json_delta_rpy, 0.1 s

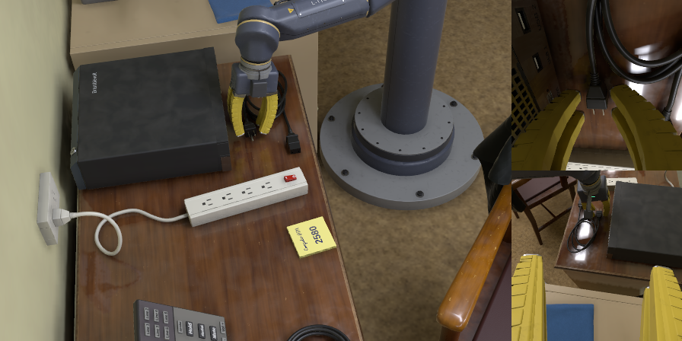R 533 -251 278, 40 63 -67, 80 -59 -8, 110. L 723 29 22, 25 5 -97, -80 58 -18, 34. Camera 1530 856 1225, -46 -46 -76, -66 75 -6

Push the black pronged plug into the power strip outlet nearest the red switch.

{"left": {"position": {"x": -2.0, "y": -2.6, "z": -1.4}, "grip": 0.30}}
